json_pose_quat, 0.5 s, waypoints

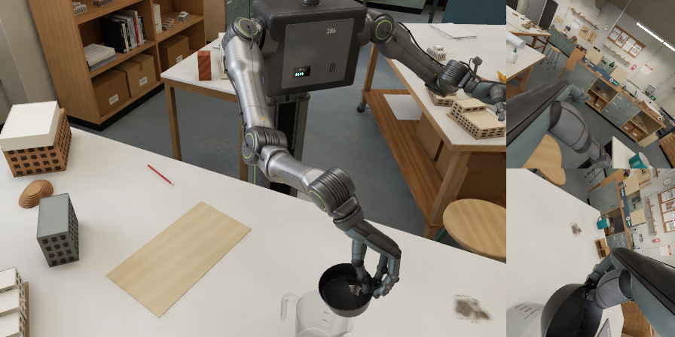R 914 -235 205, 45 -20 -87, 29 95 -7, 0, tips 18 48 148, 25 64 149, 4 61 149, -15 56 143, -33 61 130. L 578 509 325, 93 -10 -35, -12 -99 -3, 114, tips 18 13 147, 25 -124 148, 5 -124 149, -15 -125 145, -33 -123 122. Camera 1328 -677 941, -74 28 -61, 34 94 2
{"right": {"position": [0.914, -0.235, 0.205], "rotation": [0.245, 0.133, 0.957, -0.073], "gripper": 0.000, "thumb": [0.018, 0.048, 0.148], "index": [0.025, 0.064, 0.149], "middle": [0.004, 0.061, 0.149], "ring": [-0.015, 0.056, 0.143], "little": [-0.033, 0.061, 0.130]}, "left": {"position": [0.578, 0.509, 0.325], "rotation": [0.022, 0.818, -0.059, 0.571], "gripper": 0.114, "thumb": [0.018, 0.013, 0.147], "index": [0.025, -0.124, 0.148], "middle": [0.005, -0.124, 0.149], "ring": [-0.015, -0.125, 0.145], "little": [-0.033, -0.123, 0.122]}}

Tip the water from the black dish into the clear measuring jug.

{"right": {"position": [0.915, -0.237, 0.228], "rotation": [0.210, 0.180, 0.961, 0.010], "thumb": [0.020, 0.074, 0.136], "index": [0.024, 0.048, 0.143], "middle": [0.005, 0.057, 0.147], "ring": [-0.014, 0.053, 0.142]}, "left": {"position": [0.577, 0.509, 0.325], "rotation": [0.022, 0.818, -0.059, 0.572]}}
